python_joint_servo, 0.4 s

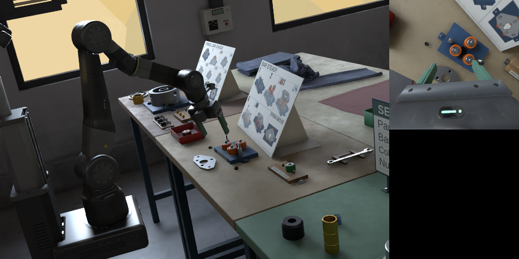R joints -21 19 100 -1 43 -23, 506 94 103, 28 9 -95, 68 -72 14, 88. Torso joints 411. Base. Camera 116 -1507 697, 18 93 -33, 95 -25 -17
arm.servo_j([-0.358, 0.331, 1.748, -0.022, 0.759, -0.406])
arm.gripper.move(0.088)
torso.move(0.411)
base.move(0.000, 0.000, 0.000)

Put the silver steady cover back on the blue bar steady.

arm.servo_j([-0.347, 0.346, 1.741, 0.001, 0.995, -1.152])
